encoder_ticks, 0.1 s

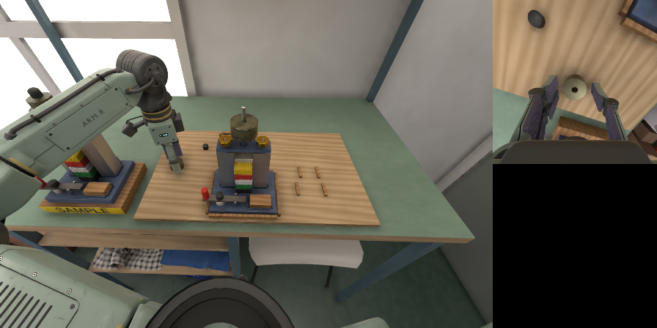R joints -62 101 76 109 -105 -100 37, 677 47 41, 0 0 -100, -100 -5 0, 54. Torso joints 604. Base. Head -17 47. Camera 233 -24 453, 65 -20 -73, -30 -95 0
1344,3192,2908,3288,855,911,2472,54,604,0,0,2048,1850,2580

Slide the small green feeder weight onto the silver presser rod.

1343,3182,2917,3294,867,917,2470,54,604,0,0,2048,1850,2580
